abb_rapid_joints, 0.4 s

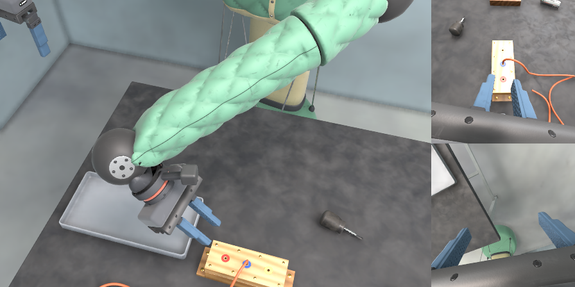R joints 112 45 -97 92 -75 97 -132, 827 -259 272, 0 0 -100, 0 -100 0, 110. L joints 112 16 -129 65 -86 102 -54, 971 249 142, -9 67 -74, 99 0 -12, 28. Torso joints 570. Camera 1267 424 824, -55 -29 -79, -46 89 -1
T_ROB_R: MoveAbsJ [111.6,44.8,-97.1,92.3,-74.9,97.2,-132.4], vmax, fine, tool0;
T_ROB_R: g_MoveTo 110.0;
T_ROB_L: MoveAbsJ [111.7,16.5,-129.2,65.3,-86.1,101.7,-54.4], vmax, fine, tool0;
T_ROB_L: g_MoveTo 27.6;
Set_torso [569.7];

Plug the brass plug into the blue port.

T_ROB_R: MoveAbsJ [111.5,44.7,-97.1,92.3,-74.9,97.2,-132.4], vmax, fine, tool0;
T_ROB_L: MoveAbsJ [111.7,16.4,-129.1,65.3,-86.0,101.8,-54.4], vmax, fine, tool0;
